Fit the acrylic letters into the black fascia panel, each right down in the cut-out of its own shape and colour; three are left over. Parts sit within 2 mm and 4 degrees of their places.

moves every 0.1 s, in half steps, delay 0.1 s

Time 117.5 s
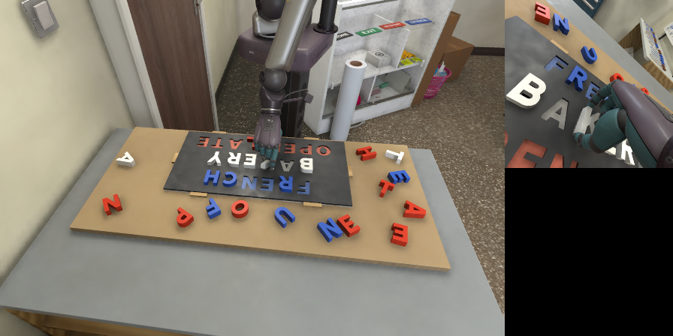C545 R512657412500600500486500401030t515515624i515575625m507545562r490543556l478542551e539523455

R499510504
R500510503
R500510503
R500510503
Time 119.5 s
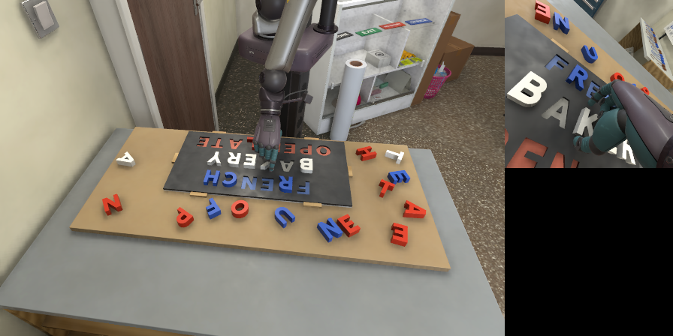C545 R512657412500600500486500401040t515509624i515584625m507544569r490540561l478540555e539523455

R442476442500472500500r500500502l501500504e397484490
R421488421500462500500r500500502l500500502e363498479
R408494408500454500500r500500502e339510477
R400496402499450499500r500500502e335522482
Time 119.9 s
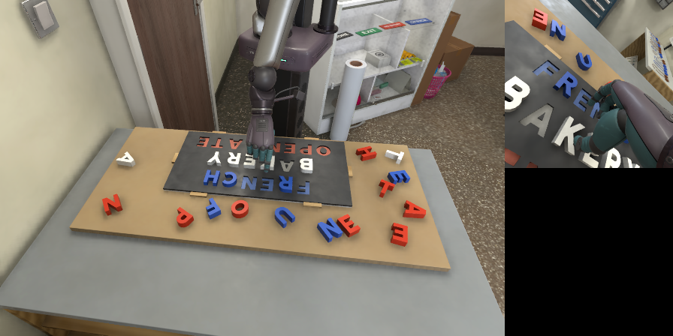C545 R505652405500600500498500400039t515510624i515584626m507543574r490540564l479539559e526519455

R397494402497450500500e353536483
R394496402497450500500e385552476
R395496404499450501500
R398500407501450501500
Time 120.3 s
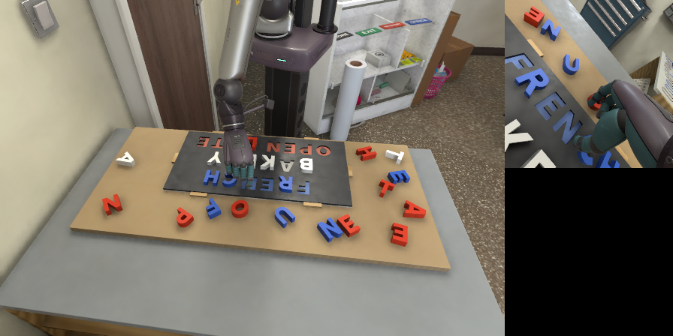C545 R490652388500600499524499403039t515510624i515584626m507543574r490540566l479539560e502524451

R407504415501454501500
R418510426501458501500
R436516442500468500500
R453518459500476500500
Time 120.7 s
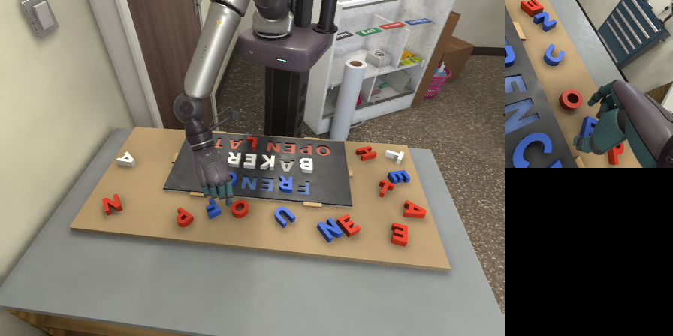C545 R475652374500600500548500412039t515510624i515584626m507543574r490540566l479539560e494537445

R473512476500486500500
R484506490
hold
hold
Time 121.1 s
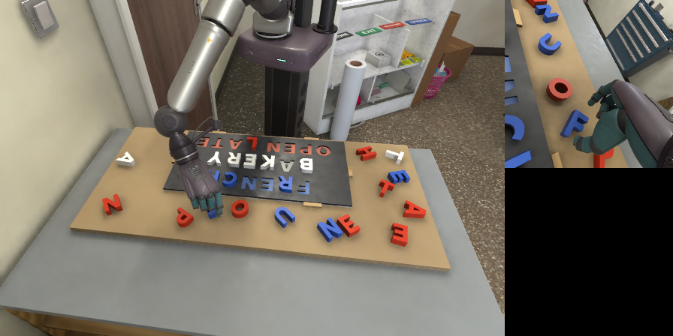C545 R469655368500600500557500418039t515510624i515584626m507543574r490540566l479539560e491546442

hold
R501502501t500505500i500495500
R501506501
R501510501i500495500
R500512503t500504500i500495500
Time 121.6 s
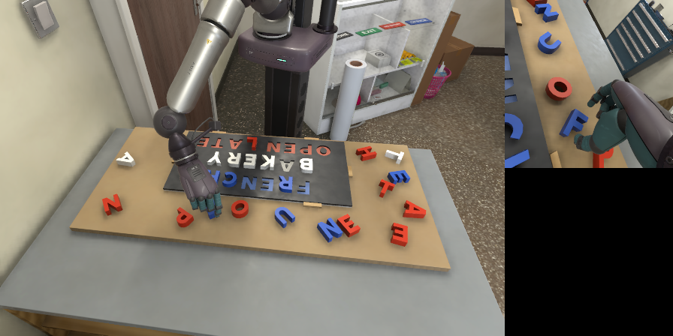C545 R469655368500600500557500418034t515513624i515580626m507543574r490540566l479539560e491546441

R499516501i500495500
R499518501t500504500i500495500
R499518501t500504500i500494500
R500516503t500504500i500494500
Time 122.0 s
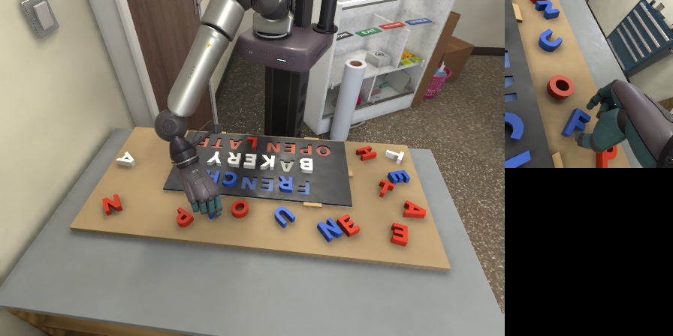C545 R469658368500600500557500418026t515518624i515573626m507543574r490540566l479539560e490549441

R499512504t500504500i500494500
Rt500504500i500494500
Rt500504500i500494500
Rt500504500i500494500
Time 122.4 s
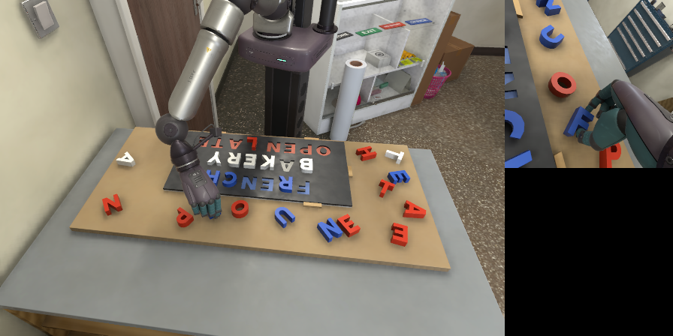C545 R469660368500600500558500418018t515522624i515566626m507543574r490540566l479539560e490550440

Ri500496499
Rt501508498i502491497m500500498r500501498l500501498
Rt501513497i502487496m500500497r500500497l501500497
Ri502488496m500500497r500500497l501501497
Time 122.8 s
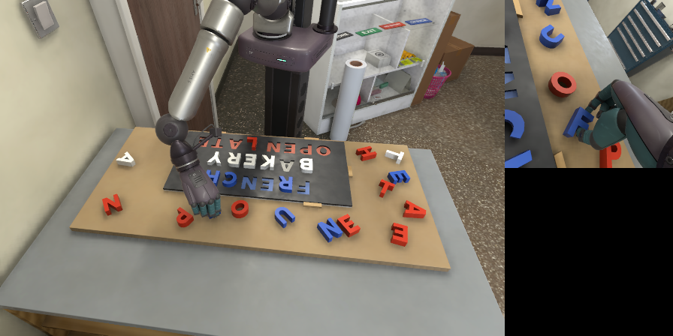C545 R469660368500600500557500418016t515523624i515564626m507543573r490540565l478539558e490550440

Rt501514497i502487496m500500497r500500497l501501497
Rm500500497r500500497
R500494503m500500497r500500497l500500498
R500474503
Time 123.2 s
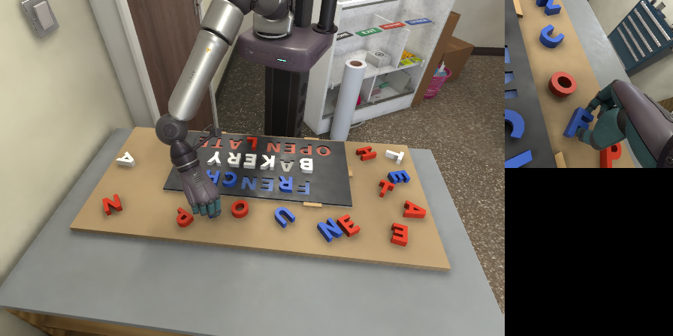C545 R469660368500600500557500418015t515523624i516564625m507543568r490540560l479540555e490550440

R504454504m500500497r500501497l500500498
R523446508500506500500
R548452514500514500500m500500497l500501498
R583466524500526500500m500501497r499501498
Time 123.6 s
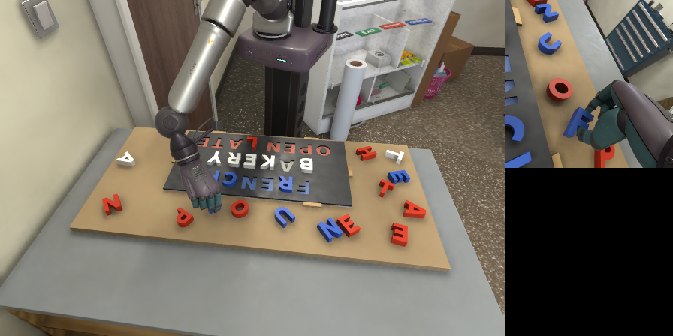C545 R470654368500600500556500417015t515523624i516564625m507543566r490541558l479540553e491546441

R615476533500536500500
R633486540500542500500e565418531
R641492542500546500500t502514497r500502499l500501499e562426534
R641496545500546500500e559438531
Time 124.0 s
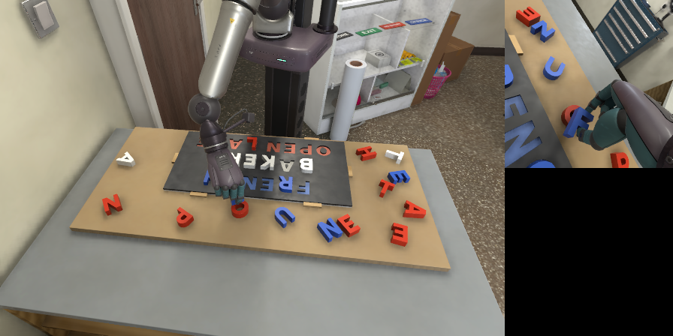C545 R488651372500600499540499408016t515523624i516564625m507544563r490542556l478541552e501533445

R640498547500544500500e579452525
R637500547503542500500e616466520
R630502545503542500500e653480520
R619504540501538501500e665494521
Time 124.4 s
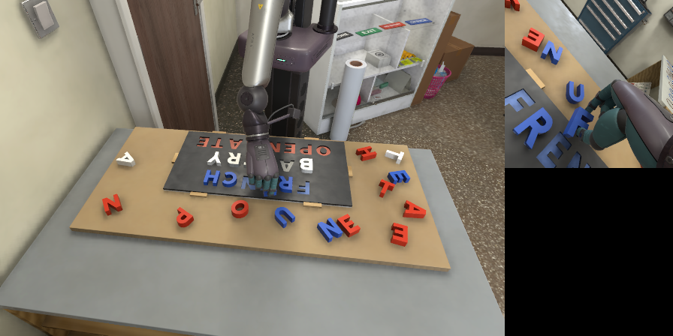C545 R512651380500600500514500401016t515523624i516564625m507544563r490543556l478542551e519524450

R603506535500534500500e658506525
R583508527500528500500e636516525
R566514521500524500500e613522523
R549518516500518500500e586526516
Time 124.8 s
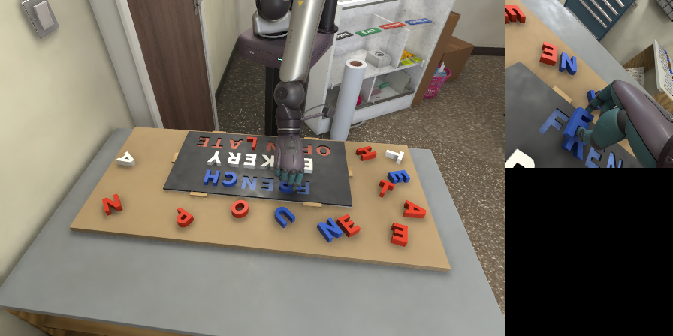C545 R527652384500600500497500400016t515523624i516564625m507544563r490543556l478542551e542525454

R535522513499512501500e565528508
R523520508e545526503
R511518506500504500500
R506510503
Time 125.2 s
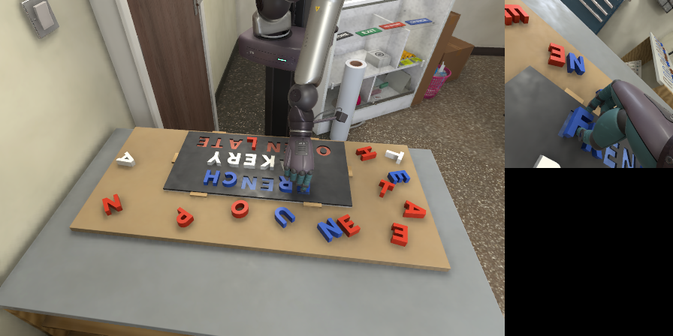C545 R532656385500600500492500400016t515523624i516564625m507544563r490543556l478542551e550529455

hold
hold
hold
R500502503
R500506503499502501500
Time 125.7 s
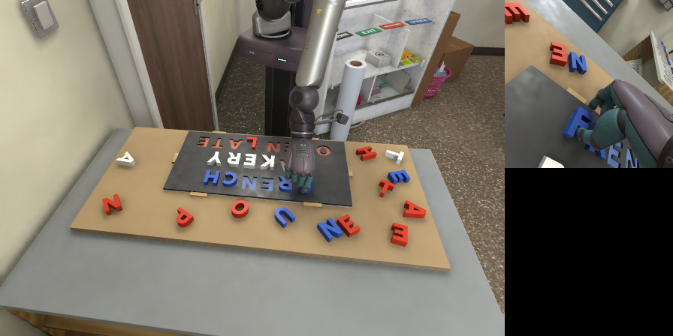C545 R532657386500600500491500400016t515523624i516564625m507544563r490543556l478542551e550530455

R500508503
R500510503
R500510503
R499512501
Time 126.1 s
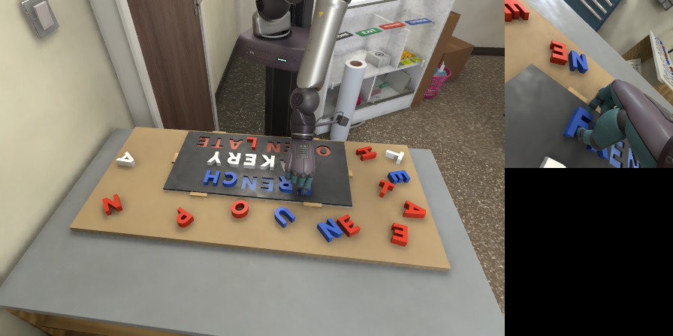C545 R532658386499600500490500400016t515523624i516564625m507544563r490543556l478542551e552531455

hold
hold
hold
R500500503t501511498i501491498
R500498503t500504499i500497499
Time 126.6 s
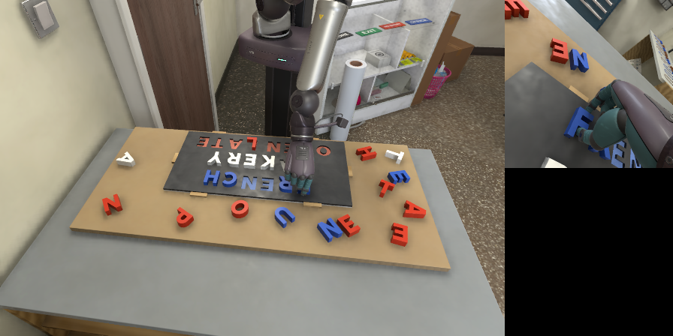C545 R532659385499600500490500400016t515523624i516563625m507544563r490543556l478542551e553533454

Rt500499500i500501500
R500496503t500497500i500503500
R499494501t500495500i500505500
R499490501t500484500i500520500m500499505r500498504l500498504
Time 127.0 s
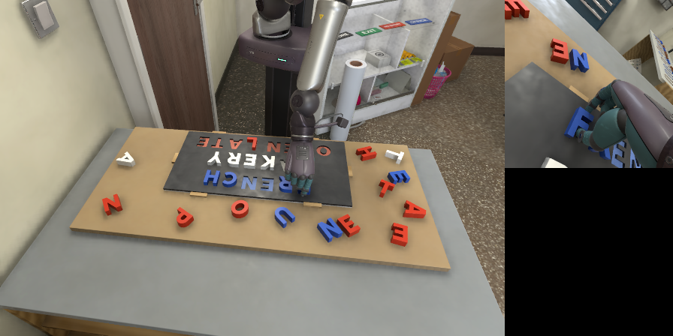C545 R532659385499600500490500400021t515520624i515567625m507544563r490543556l478542551e553532454

R497474503i500521500m500500506l500499503
R499460501499498499500t500491500i500514500m499500506r500498507l501498505
R503456489500494497500m499500506r500500504l501500503
R508464472501486499500r500500504l500500503
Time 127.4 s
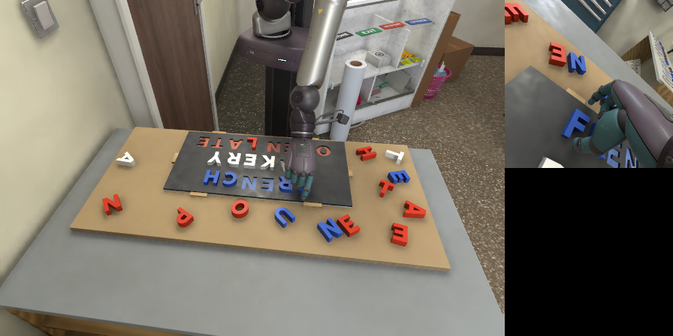C545 R532655385500600500491500400044t515506624i515587626m506544571r490541562l478540556e550528455

R517478446500474500500m500500503l500500502
R523488426500464500500r500500502
R527494414500458500500m500500501r500500502
R527496408500456500500l501500501
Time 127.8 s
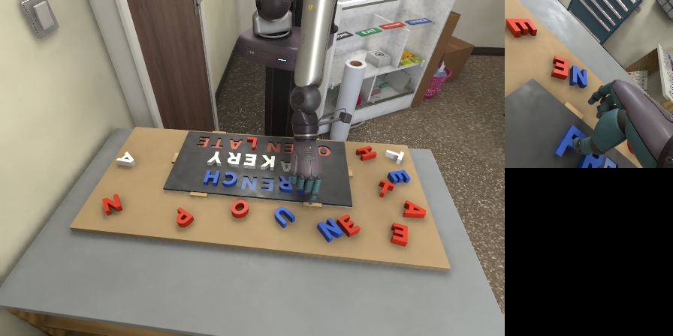C545 R535653377500600501505501400044t515506625i515587626m506544574r490541565l478540558e540526452

R527496405499456499500r500499501
R525492404497458500500
R521492408496462499500l500499501
R517496418497466497500
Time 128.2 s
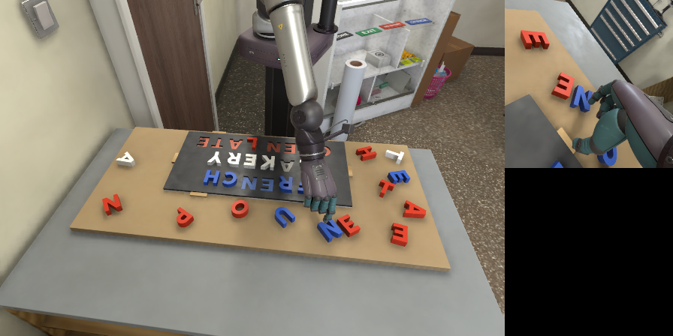C545 R540653362499600501529501404044t515506625i515587626m506544574r490540566l479540559e511534443

R513504436497472497500
R508512455499480496500
R506510475499488499500
R503506489
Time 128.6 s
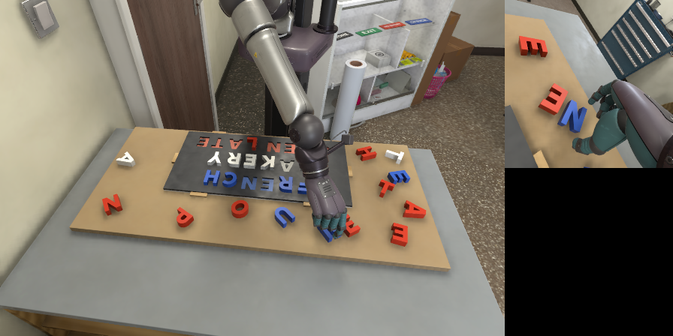C545 R542654352500600500542500409044t515506625i515587626m506544574r490540566l479539560e491551439

hold
R501500501
hold
hold
R500514503t500504500i500496500
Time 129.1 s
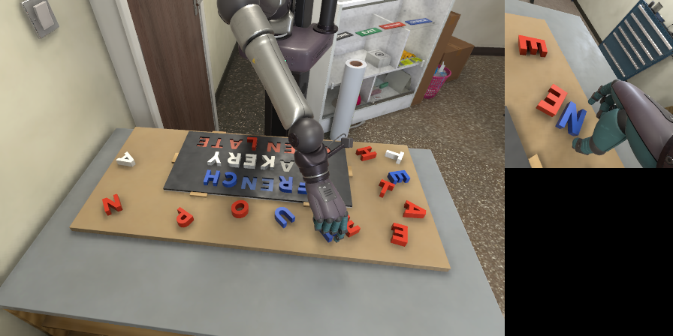C545 R542655351500600500544500410044t515506625i515587626m506544574r490540566l479539560e490555439

R500526503
R500532503t500504500i500496500
R500526503t500504500i500496500
Ri500496500
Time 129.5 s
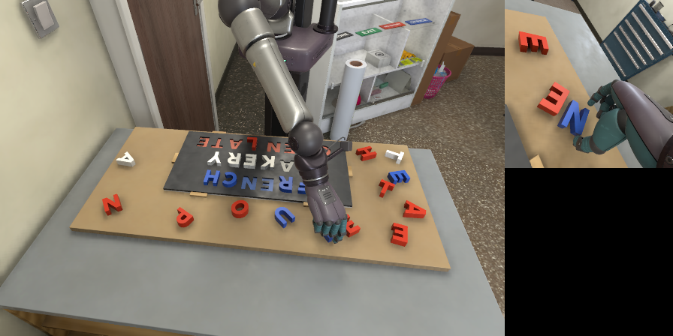C545 R542658351500600500544500410039t515510625i515583626m506544574r490540566l479539560e491557438

Rt500503500i500495500
Rt500503500i500495500
Rt500504500i500495500
Rt500504500i500494500
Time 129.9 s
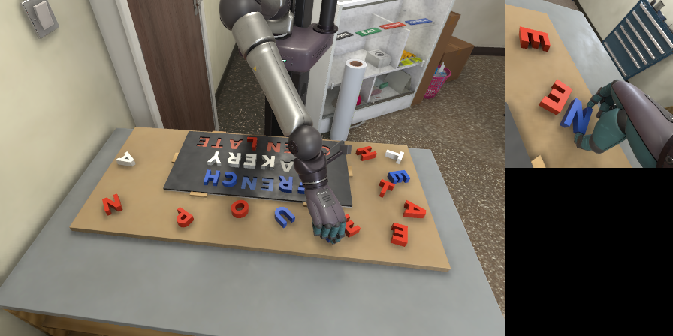C545 R542660351500600500544500410031t515514625i515576626m506544574r490540566l479539560e491558437

Ri500495499
Rt501509499i501491498m500500497r500500497l500501498
Rt501514498i501488497l501500497
Ri501488498m500500497r500500497l501501497
R499498501t501514498i501487498m500500497r500500497l501501497
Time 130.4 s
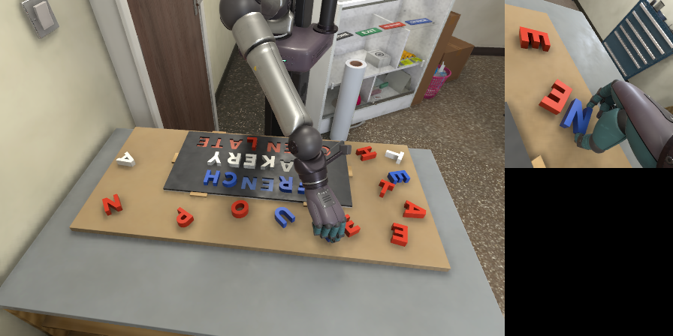C545 R542660351500600500544500410029t515515624i515575625m506544571r490540564l479539557e491558437

Rm500500497r500500497
Rm500500497r500500497l500500498
R500494503
R500476503i502486498m500500497r500501497l500500498
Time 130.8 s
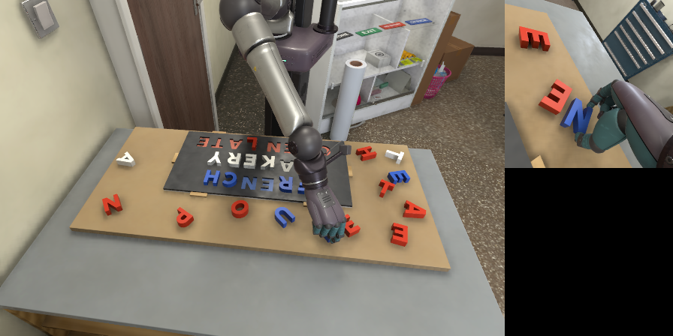C545 R542660351500600500544500410029t515516624i515575625m506544568r490540560l479540555e491558437

R497454506
R482446518499506499500m500500497r500501498l500501498
R460452537500512500500
R431466561500522500500m500501498r499501499
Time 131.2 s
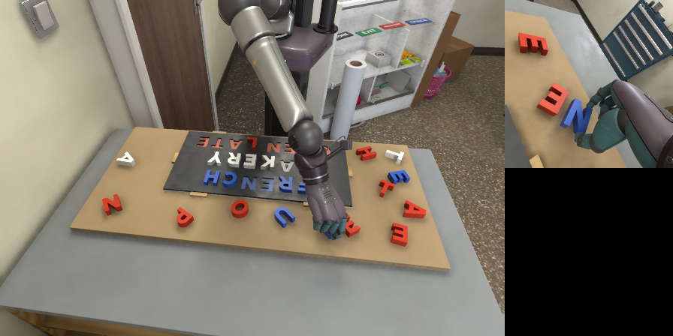C545 R542655351500600500543500410029t515515624i516575626m506544565r490541558l479541552e490554439

R408478581500530500500
R391488595500534500500
R383492600501538499500r500501499l500501499
R378494602501538499500
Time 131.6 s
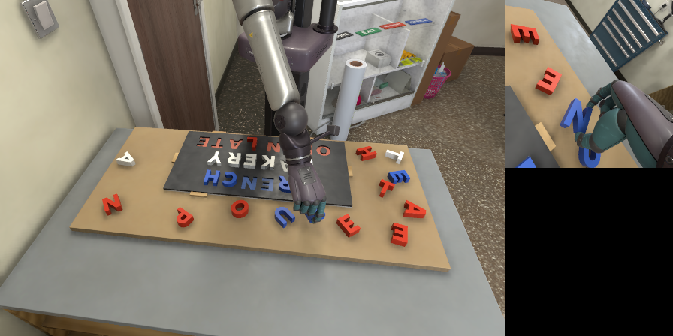C545 R530652361500600499531499405030t515515624i516575626m506545563r490542557l478541552e494537445

R378494602500540500500
R381494599500538500500
R387494593500538503500
R398498582501534501500
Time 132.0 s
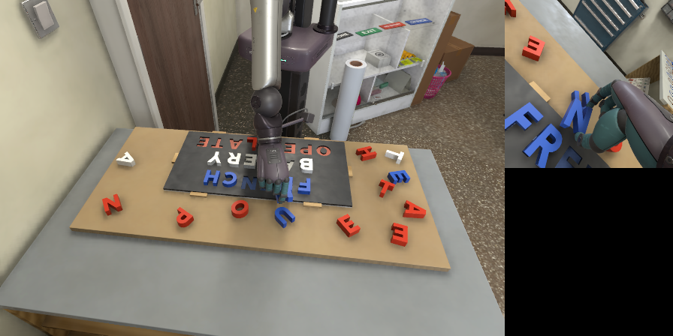C545 R512651377501600500511500401030t515515624i516575626m506545563r490542556l478542551e508524450

R412504574501528501500
R428510561500522500500
R443514548500518500500e514508494
R459520535500514500500e517514489
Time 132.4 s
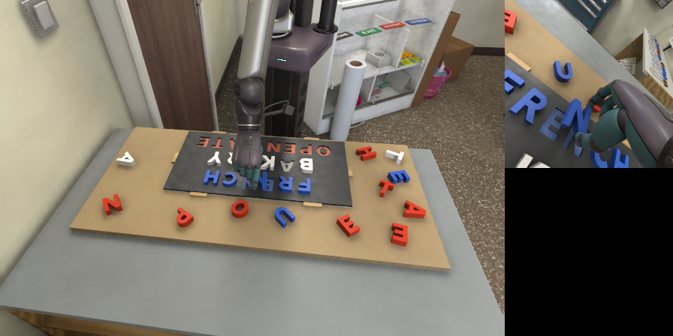C545 R497652389500600500494500400030t515515624i516575626m506545563r490542556l478542551e511521452

R472524525e516520484
R482522518500506503500e508518486
R489516511e504514487
R496508507e504508493
